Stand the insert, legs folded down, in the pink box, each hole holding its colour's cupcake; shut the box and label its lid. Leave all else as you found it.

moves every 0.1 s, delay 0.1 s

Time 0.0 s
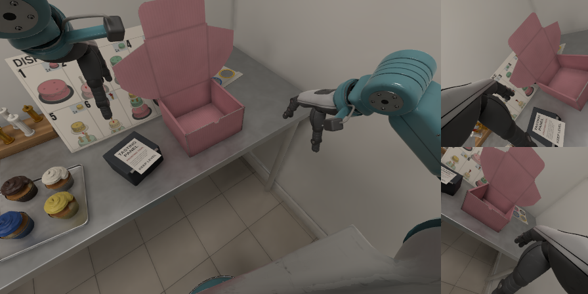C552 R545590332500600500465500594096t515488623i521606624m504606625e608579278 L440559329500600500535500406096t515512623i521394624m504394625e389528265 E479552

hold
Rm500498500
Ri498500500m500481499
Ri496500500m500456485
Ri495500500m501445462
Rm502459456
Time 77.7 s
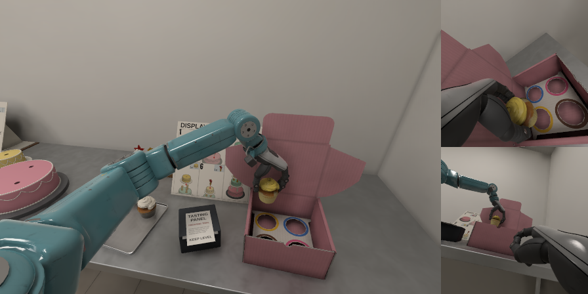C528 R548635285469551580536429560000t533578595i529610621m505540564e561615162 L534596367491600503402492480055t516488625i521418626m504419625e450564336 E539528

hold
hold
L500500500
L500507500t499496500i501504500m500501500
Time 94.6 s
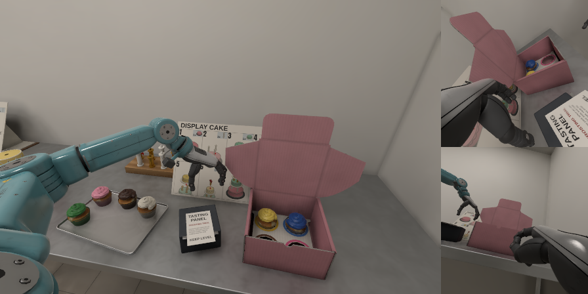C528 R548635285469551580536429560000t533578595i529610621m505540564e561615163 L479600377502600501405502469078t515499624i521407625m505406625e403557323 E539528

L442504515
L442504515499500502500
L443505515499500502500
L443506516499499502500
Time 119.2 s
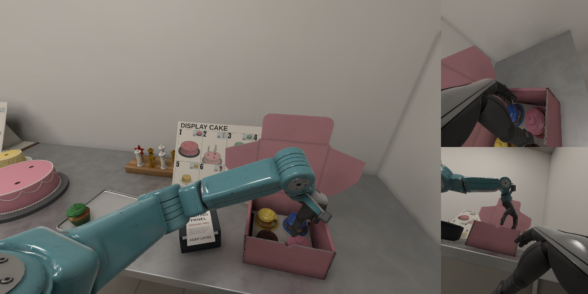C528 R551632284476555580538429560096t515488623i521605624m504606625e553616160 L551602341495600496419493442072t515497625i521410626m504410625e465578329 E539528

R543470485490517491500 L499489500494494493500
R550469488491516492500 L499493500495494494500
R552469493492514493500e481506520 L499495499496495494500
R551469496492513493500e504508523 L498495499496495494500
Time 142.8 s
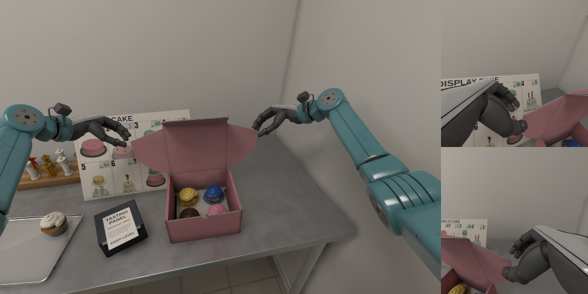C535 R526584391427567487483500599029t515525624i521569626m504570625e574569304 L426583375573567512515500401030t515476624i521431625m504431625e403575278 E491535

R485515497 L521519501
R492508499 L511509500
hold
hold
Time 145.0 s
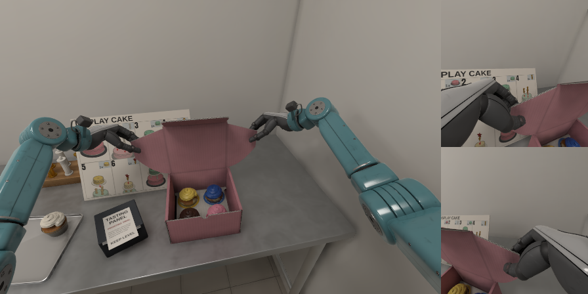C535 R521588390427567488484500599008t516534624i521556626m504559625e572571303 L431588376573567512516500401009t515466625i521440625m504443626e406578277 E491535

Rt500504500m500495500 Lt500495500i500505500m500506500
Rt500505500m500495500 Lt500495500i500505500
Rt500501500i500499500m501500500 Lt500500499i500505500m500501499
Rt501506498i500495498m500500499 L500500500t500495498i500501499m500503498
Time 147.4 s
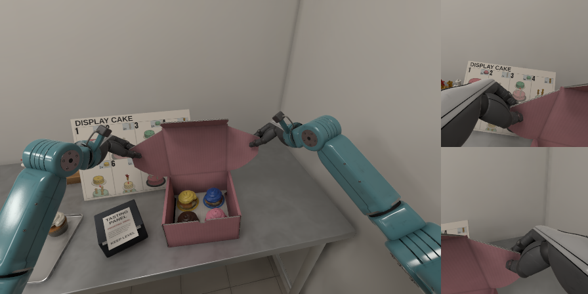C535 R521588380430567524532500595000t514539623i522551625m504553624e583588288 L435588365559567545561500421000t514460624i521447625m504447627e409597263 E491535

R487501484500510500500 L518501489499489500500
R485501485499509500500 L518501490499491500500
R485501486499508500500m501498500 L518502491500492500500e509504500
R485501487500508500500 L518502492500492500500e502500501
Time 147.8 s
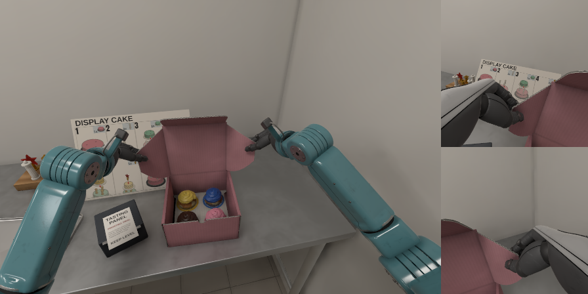C535 R517587373434567535547500588000t516538624i522552626m504551623e579593286 L441587361551567554573500431000t516460625i521446625m505449626e415600262 E491535

R484501489500508500500 L519502494499492500500i499510496m500507496e501497505
R482501490499508500500 L520502496499493500500e504495508
R482501491499507500500 L521502497499493500500e505494509
R481501491500507499500 L522502498499493499500e506493511
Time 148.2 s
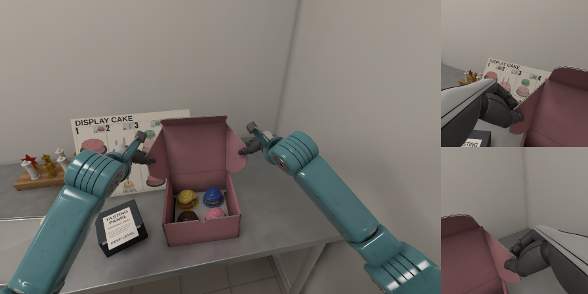C535 R512587369439567543558500582000t518537624i523553626m505550623e572596286 L447587358543567561581501441000t517460625i521445626m504449625e415599264 E491535

R479502493500507499500 L523502501499493499500t499484494i500510496e508491513
R476502495499507500500t498514495 L523503503499493500500e511490515
R475502496499507500500 L524503504499493500500e517492514
R475503495499506500500 L524504503499494499500t496483494
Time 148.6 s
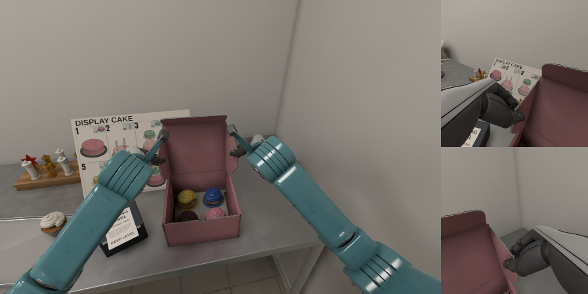C535 R506587367446567552569499573001t520537624i523556627m505551624e562597288 L454587358534566567588502453001t519461625i521443626m504448626e420595270 E491535

R482509490501502501500t495514495 L518509496501498499500
R490515485503497501500 L512516488503502499500
R496519482504495501500t494514495 L509519484503504500500t494483493i499515495m501508496
R498520482504496501500e516513482 L509520484503505500500
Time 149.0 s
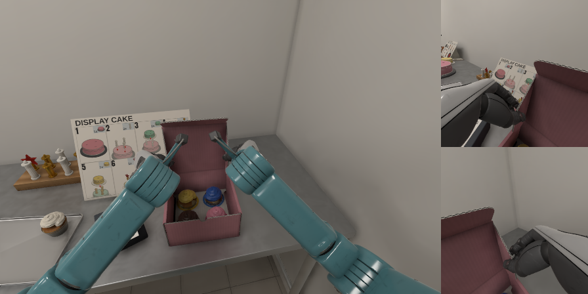C535 R502590362450564558574496568004t519537625i523560628m505552624e561601284 L459590355529563572592503460003t518462625i521440627m504447626e422599267 E491535

R498522484503496501500 L508522486504505500500
R498525486503495501500 L506524487504505500500
R498526487503495501500 L505525487503505500500
R499527488503495500500 L505526488503505500500
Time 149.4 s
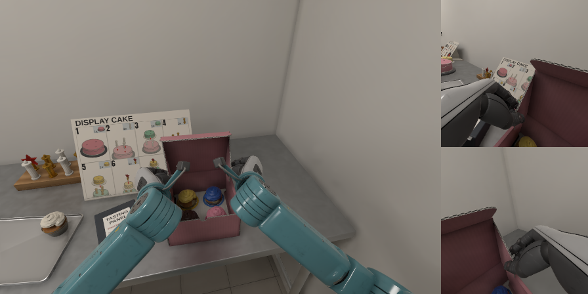C535 R504597356448558563573492568005t516535625i524560628m505551624e567606275 L459597349529558576591508459005t515463625i520440627m505447626e419605258 E491535

R500529490503495500500i496479492 L503528489504505501500
R501532491504494500500 L502531490504505501500
R502534493504495500500e519504481 L501533492504505501500
R502532495504496500500 L501531494503505501500
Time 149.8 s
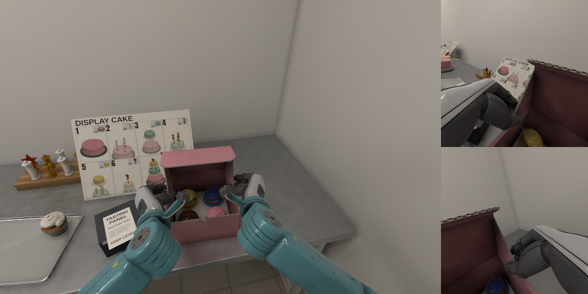C535 R505606351445552566571487569005t514536624i521559627m505552624e574609266 L459607344530552580589513457005t513463625i521440627m505447626e415609248 E491535

R500522497t503515496 L501521497501504501500
R499511499499497499500 Lt502482494i500515494
hold
L502504502
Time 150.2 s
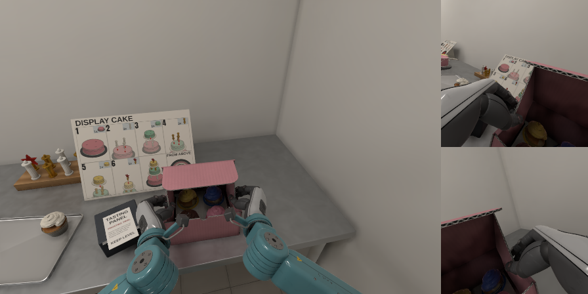C535 R506613350444549567569484570003t514536625i521558627m505551624e576610263 L459613342531549581588516456003t513462624i522441627m505448626e414610245 E491535

Lt502482494m500506497
L502503502499502500500
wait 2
Rt501508498i500490497 Lt501490498i499508498m500503499
Rt500501500i500499500m500499500 Lt499500500i499500500m501500500
Rt500499500i500501500m500501500 Lt500501500i500499500m500499500
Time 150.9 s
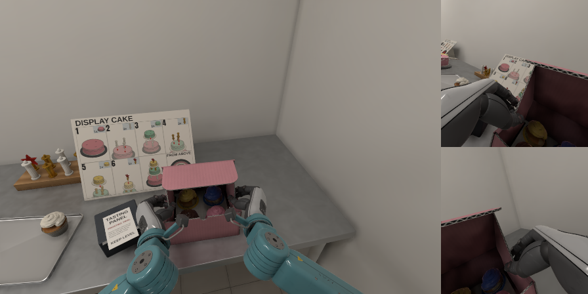C535 R506613349443549566569484571006t514534625i521559628m505551624e576610263 L459613342532549581588516456006t514464625i522439627m505447626e414610245 E491535

R499503502t500499500i499501500m500502500 Lt500501500i500499500m500498500
Rt500499499i499501499m500503500 Lt500501500i500498500m500497500
Rt500498499i499502499m500504500 Lt500502500i500498500m500497500
Rt501493499i500512499m500510501 Lt501508499i500493499m500489500
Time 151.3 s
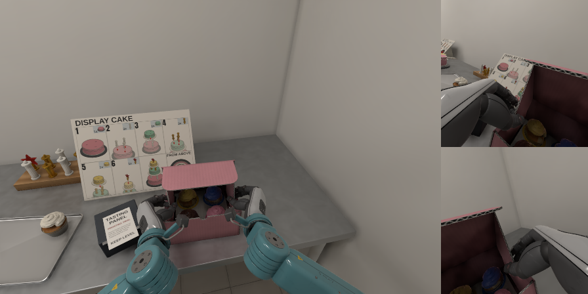C535 R506613350443550565568485571010t514532625i520561627m505554624e576610263 L460613342533550580588515455011t514466625i522436627m505445626e414610245 E491535

Rt501489500i501516498m500515501 Lt501512499i499489498m500487499
Rt501491500i501513497m500514501 Lt501510499i499488497m499487499
Rt500496500i501504498m499510500 Lt500505500i498492498
Ri500497500m499504500 Li499497499
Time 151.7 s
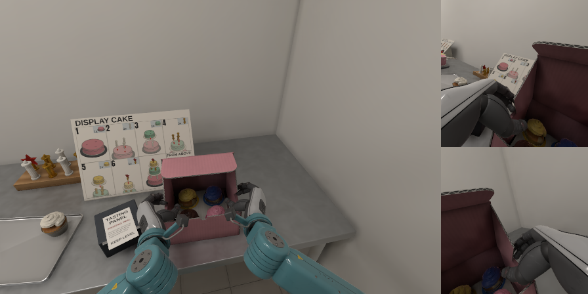C535 R506614350443550565568485572035t515523624i521575624m505570625e576610263 L460614342533550580588515454035t515477624i521424624m504430625e414610245 E491535

Li500504501
R500497497 L501497496i500506501
R501492491 L502491490
R503488486i500499500 L502487486i500503500
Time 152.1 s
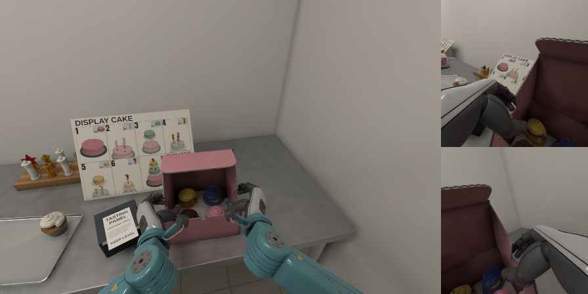C535 R506612348443550565568485572033t515523624i521572625m504571625e576610262 L460612340533550580588515454034t515477625i521427625m504429625e414610244 E491535

R503486484 L503486485
R502489488 L503489488i500503500
R501495495 Li500501500
hold
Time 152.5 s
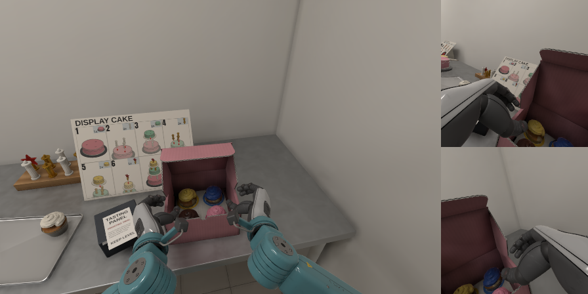C535 R507608343443550565568485572033t515523624i521571625m504571625e578610261 L461608336533550580588515454032t515477625i521430625m504429625e414611242 E491535

R500500500 Li500499500
hold
R503499500t500497500i500503500m500503500 L496499499
R518494501t500491500i500509500m500509500e519492501 L478496493498501501500e477494493
R532484502498498499500t500486500i500514500m500514500e534484504 L461493488496503502500e459488487
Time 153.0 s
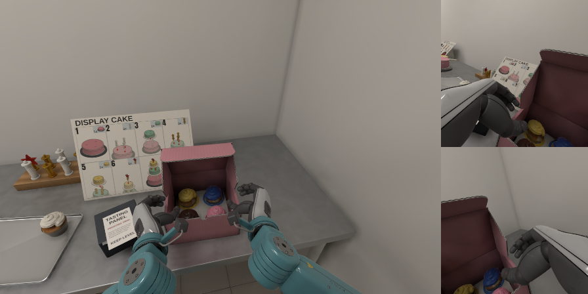C535 R508607343443550565568485572036t515521624i521573625m504572625e581609261 L459607335533551580588515454033t515477625i521429625m504429625e410610241 E491535

R525466503494493495500t500486500i500514500m500514500e530477520 L463489490494505504500e460485491
R508450504490488491500e515471540 L476487495493505505500e472485501
R494443506488485488500e499467554 L486487500493505505500
R488442507488485487500e487464558 L490488502493505505500
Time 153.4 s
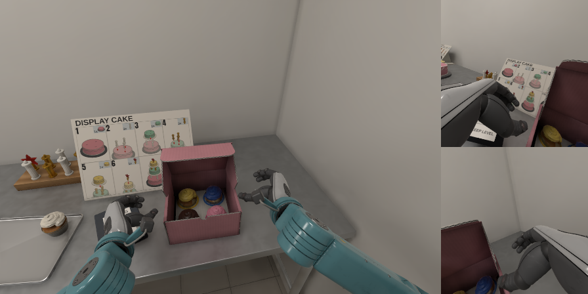C535 R516592344441561553558487580066t515507625i521588625m504587625e588598275 L446603332535559573584516447033t515477625i521429625m504429625e397604240 E491535

R482443508489484487500e477459558 L492487502493505505500
R477445510490484486500 L493487502494505505500
R472451513491483485500 L494488503494505506500
R468458515492483484500 L494489503494505506500
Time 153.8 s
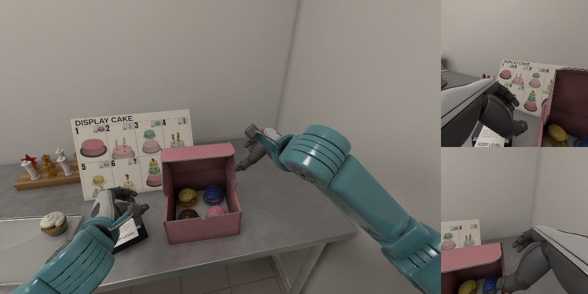C535 R508569347446579529536491593067t515506625i521588625m504588625e576579298 L443598332535568564578517440033t515477625i521429625m504429625e393599245 E491535

R465469516493483484500 L495491502493505506500
R463480517494482483500 L495493502493505506500
R464493518495482483500 L495494502494505507500
R467503517497482483500 L495495501494505507500
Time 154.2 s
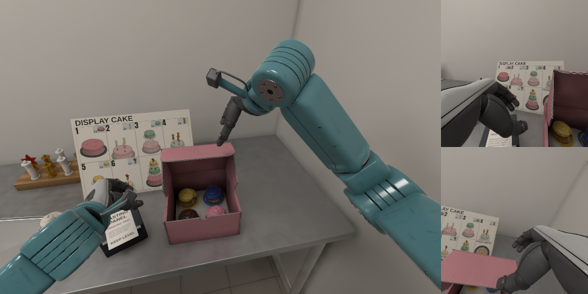C535 R494558353463593507509496600067t515506625i521588625m504588625e560561308 L441595333533577555572518433033t515477625i521429625m504429625e390594250 E491535

R472512515498483483500e475475506 L496497500494506507500
R477516512499484485500e484477504 L497498500494506507500
R487512507500490491500e493486502 L498499500496504505500
hold
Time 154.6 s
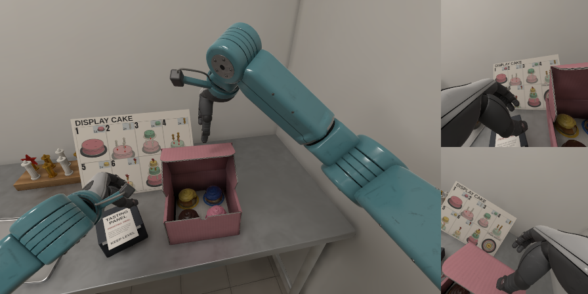C535 R484563359485599497485501599067t515506625i521588625m504588625e552552310 L439594333528584546564519426033t515477625i521429625m504429625e388590253 E491535

hold
hold
hold
R501511497500501500500
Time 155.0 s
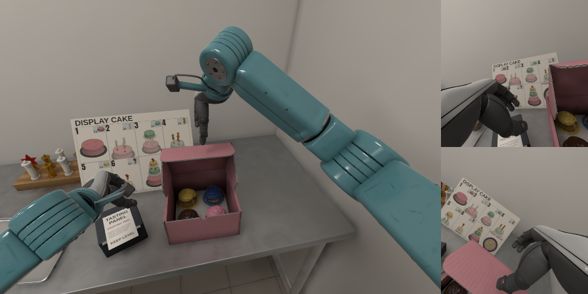C535 R483563359486599497484500599067t515506625i521588625m504588625e552552310 L439594333528585545564519425033t515477625i521429625m504429625e388590253 E491535

R501522493500502500500
R501524492
R501521493
R501519494
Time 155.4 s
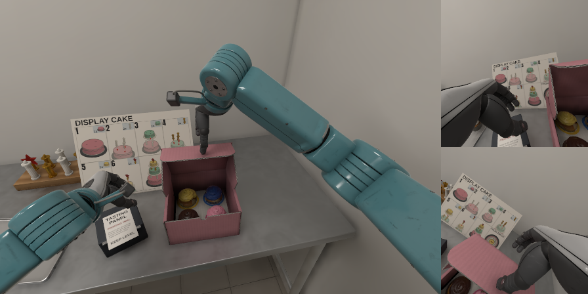C535 R484571356486599498485500599067t515506624i521588625m504588625e555559309 L439594333528585545564519425033t515477625i521429625m504429625e388590253 E491535

R501519494
R501518496t501499500
R500518499
R500517501
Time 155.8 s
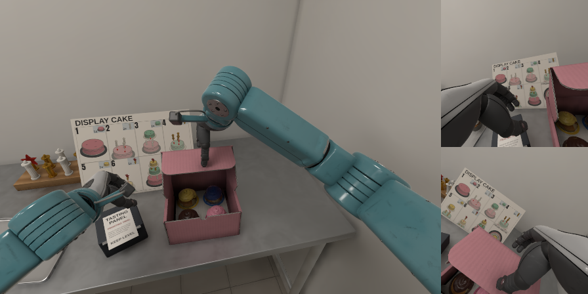C535 R484579354486599498485500599068t515505624i521588625m504588625e557564308 L439594333528585545564519425033t515477625i521429625m504429625e388590253 E491535

R500516501
R499515503
R499515504t500501500
R499515505t500502500
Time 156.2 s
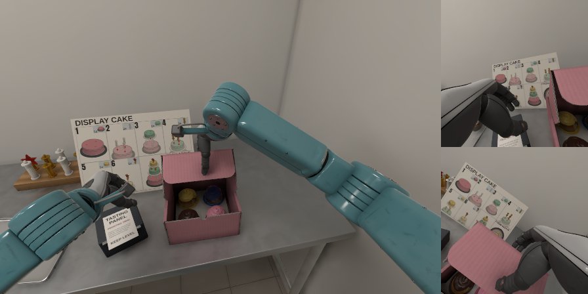C535 R484585355486599497485501599069t515504624i521588625m504588625e557567307 L439594333528585545564519425033t515477625i521429625m504429625e388590253 E491535

R499516504502500500500
R501518496508500501500t500503500
R503519487515500502500t500504500e521520490
R504521482519501503500e524524487
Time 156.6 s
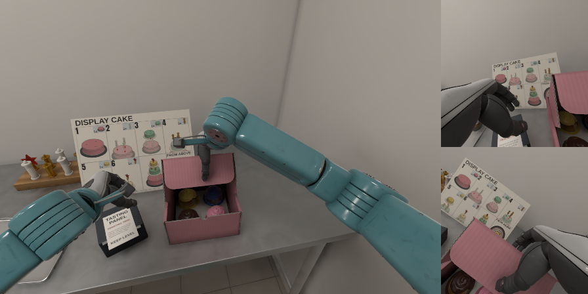C535 R484592355485599505485493599069t515504624i521588625m504588625e561572304 L439594333528585545564519425033t515477625i521429625m504429625e388590253 E491535

R503523482520500503500e521525485
R502525483519500503500t500503500
R502524485519500503500t499503500
R502523488517500503500
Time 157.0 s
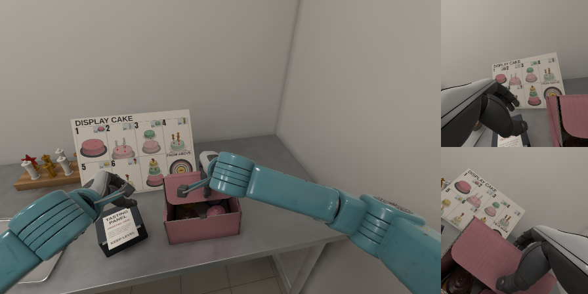C535 R485601349482593531486466593068t516505624i521588625m504588625e569583298 L439594333528585545564519425033t515477625i521429625m504429625e388590253 E491535

R501521490515500503500
R501518493513500502500
R501515494510500501500t500500501i500502500m501501501
R501509493500500500500t500494501i500506500m501506501
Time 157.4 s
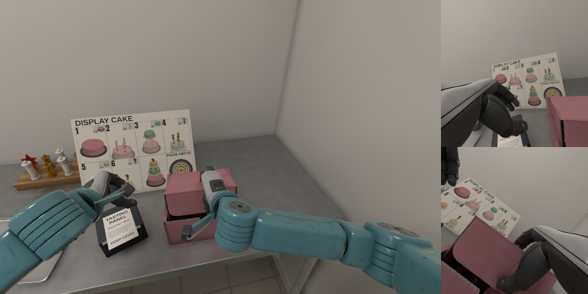C535 R485608345479584550488447584068t515506624i521588625m504589625e572590292 L439594333528585545564519425033t515477625i521429625m504429625e388590253 E491535

R501504492489500499500t500493500m501507500e500495504
R501500491483500498500t499494500i500504500m500506500
R501500490482500497500t500496500i500503500m500504500
R501504490485500497500t500495500i500505500m500505500
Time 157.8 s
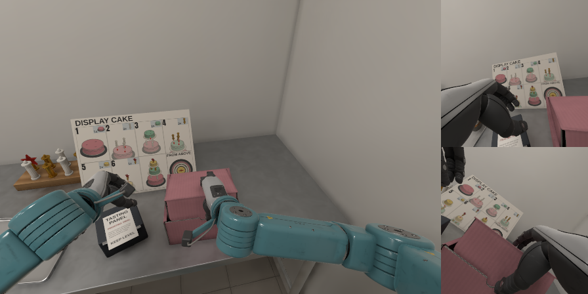C535 R486610341480591536487461591084t515498625i521596625m505599625e571588294 L439594333528585545564519425033t515477625i521429625m504429625e388590252 E491535

R501507492489500498500
R501509494490500499500i500503501
R501510495491500499500t500498500i500502500m499499500
R501512496492500499500m499496500
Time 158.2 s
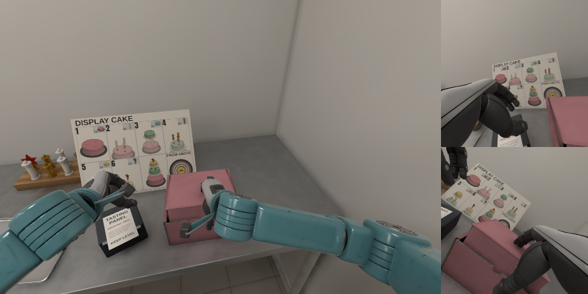C535 R486613338483596521486477596094t515494624i521602625m505606625e570588294 L439594333528585545564519425033t515477625i521429625m504429625e388590253 E491535

R501513496493500499500i500498500m499496501
R500510498495500499500t500503501i500502500m500498501
R500506500t501514502i500497501m500495501
R500504500499500500500t501525502i500489502m500491501
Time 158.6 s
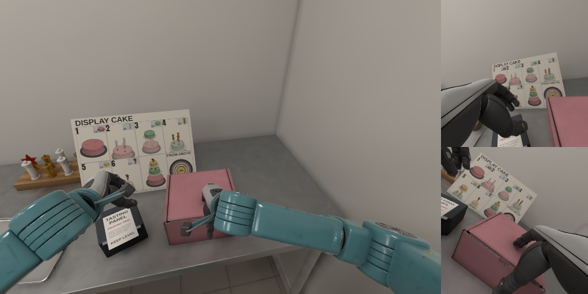C535 R487617336484598513486485598092t515494625i521600626m504605625e569589294 L439594333528585545564519425033t515477625i521429625m504429625e388590253 E491535

R500504500499500500500t501534500i499480503m500487501
R500503500t501524499m500488501
R500502500499500500500t499477498i500512497m500501500
Rt499468498i501520495m500504499
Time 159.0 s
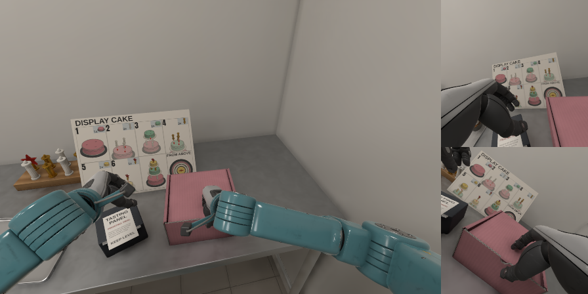C535 R487618336484598513486485598048t516526626i520583629m504596626e569589293 L439594333528585545564519425033t515477625i521429625m504429625e388590253 E491535

Ri501521494m500505499
Ri500506498m500504500
Ri500499500m500503500
Ri500496502
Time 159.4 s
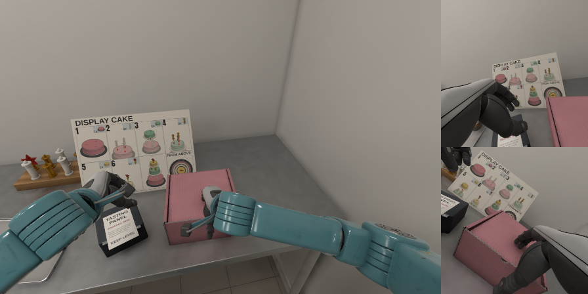C535 R487618336484598512486486598092t515494624i521603624m504600625e569589293 L439594333528585545564519425033t515477625i521429625m504429625e388590253 E491535

R500490502499500500500i500498501m500503500e499492506
R500470503498500500500e497484513
R501456512496500500500m500500501
R503458525494500499500m500498500
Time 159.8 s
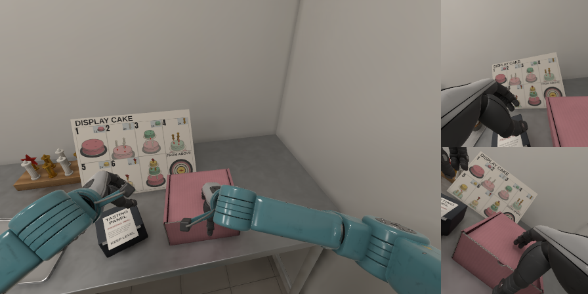C535 R487610337484598510486487598092t515494624i521600625m504602625e568583297 L439594333528585545564519425033t515477625i521429625m504429625e388590253 E491535

R504465536491500498500
R505470542490500498500
R504478534492500499500
R502489517496500500500
